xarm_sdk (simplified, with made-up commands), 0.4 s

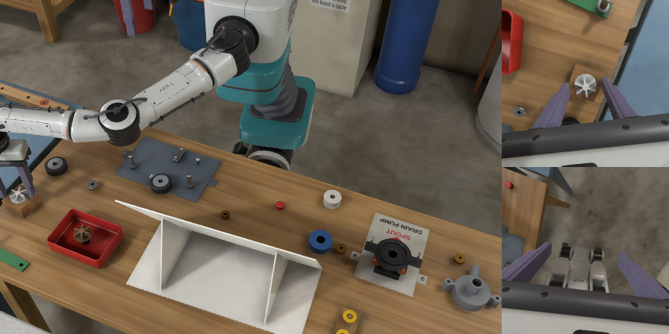R 373 6 1093, 0 0 -100, 0 -100 0, 128. L 530 551 908, 0 0 -100, 97 24 0, 62. Base. Camera -235 1302 2002, 14 -65 -74, -98 -22 1
right.set_servo_cartesian([373.2, 6.3, 1092.9, -179.9, -0.1, -0.1])
right.set_gripper_position(850)
left.set_servo_cartesian([530.0, 551.3, 907.8, 179.9, -0.2, 104.0])
left.set_gripper_position(409)
base.move(0.0, 0.0, 0.0)

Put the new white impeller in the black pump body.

left.set_servo_cartesian([529.9, 551.4, 907.9, 179.9, -0.2, 104.4])
left.set_gripper_position(11)
base.move(-0.2, -0.1, 0.0)
